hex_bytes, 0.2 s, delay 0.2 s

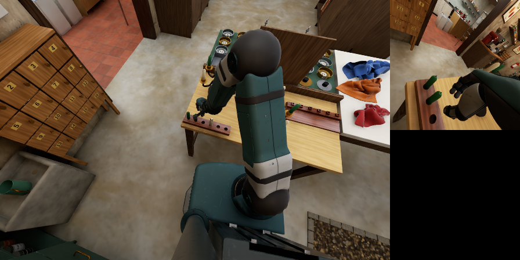R 35 757 482, 1 100 0, -30 1 95, 29, tips 15 25 125, 24 69 125, 7 69 125. Base. Camera 886, 0 90 43, 100 0 0

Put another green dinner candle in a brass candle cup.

82C80E80D7FE8097E2B35800800800800800800800800800800800800
